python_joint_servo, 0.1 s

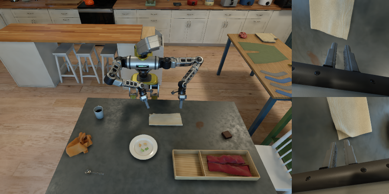R joints 97 8 -121 123 -143 60 42, 351 63 70, 47 37 -80, 87 -1 50, 17. L joints 80 101 -108 137 45 -48 -37, 339 361 71, 51 -1 -86, -86 0 -51, 17. Torso joints 361. Base. Camera 1451 108 1210, -73 -4 -68, -5 100 -1
right.servo_j([1.689, 0.144, -2.109, 2.151, -2.502, 1.054, 0.729])
right.gripper.move(0.017)
left.servo_j([1.398, 1.756, -1.881, 2.386, 0.792, -0.839, -0.654])
left.gripper.move(0.017)
torso.move(0.361)
base.move(0.000, 0.000, 0.000)

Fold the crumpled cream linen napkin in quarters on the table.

right.servo_j([1.716, 0.210, -2.110, 2.199, -2.477, 1.041, 0.715])
left.servo_j([1.423, 1.702, -1.851, 2.394, 0.826, -0.935, -0.559])
left.gripper.move(0.045)
